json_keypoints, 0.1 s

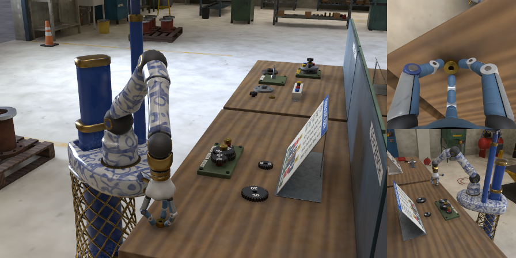R 521 -84 883, 0 0 -100, 27 96 0, 33, tips 0 -25 146, 21 12 145, -21 12 145. Base. Camera 1531 -663 1648, -77 53 -37, 56 83 1
{"arm": {"points": [521.4, -83.9, 1003.4, 514.3, -109.7, 883.5, 528.5, -58.5, 883.4], "thumb": [0.0, -25.2, 145.7], "index": [21.1, 11.9, 145.0], "middle": [-20.9, 12.2, 145.2]}, "base": [0.0, 0.0, 0.000]}

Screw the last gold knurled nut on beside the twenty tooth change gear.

{"arm": {"points": [521.4, -83.9, 998.2, 515.0, -107.3, 878.2, 528.0, -60.8, 878.1], "thumb": [0.0, -22.2, 146.7], "index": [20.1, 11.9, 147.0], "middle": [-20.0, 11.2, 147.2]}, "base": [0.1, 0.0, 0.000]}
